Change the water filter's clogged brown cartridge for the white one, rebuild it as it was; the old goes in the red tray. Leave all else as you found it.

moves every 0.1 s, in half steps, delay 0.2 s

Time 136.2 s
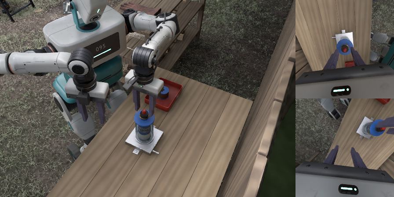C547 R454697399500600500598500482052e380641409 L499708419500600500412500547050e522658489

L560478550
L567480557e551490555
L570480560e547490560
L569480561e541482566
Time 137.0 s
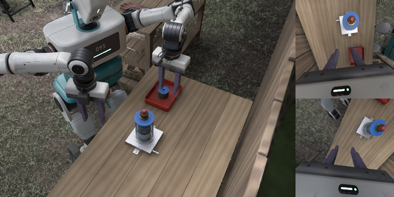C547 R454697399500600500598500482052e380641409 L528698443500600499412500547050e541653514

L559482551e516494549
L549488542e510492540
L532492527e502488527
L518494516e499490514
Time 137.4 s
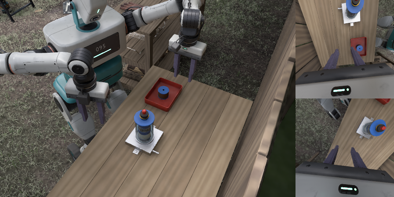C547 R454697399500600500598500482052e380641409 L540695453500600499412500547050e545651526

hold
hold
hold
hold
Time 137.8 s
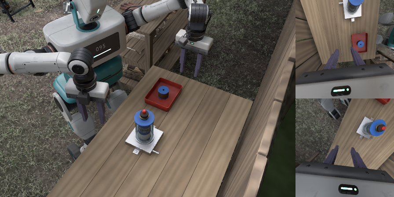C547 R454697399500600499598500482052e380641409 L544694456500600500412500547050e545650528

hold
hold
hold
hold
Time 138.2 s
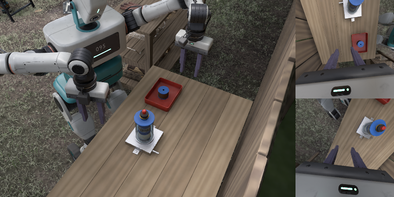C547 R454697399500600499598500482052e380641409 L544694456500600500412500547050e545650528

hold
hold
hold
hold
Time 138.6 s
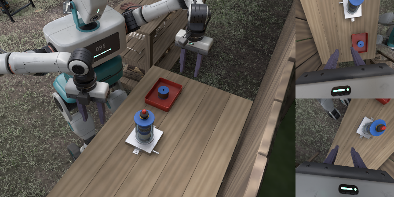C547 R454697399500600499598500482052e380641409 L544694456500600500412500547050e545650528

done
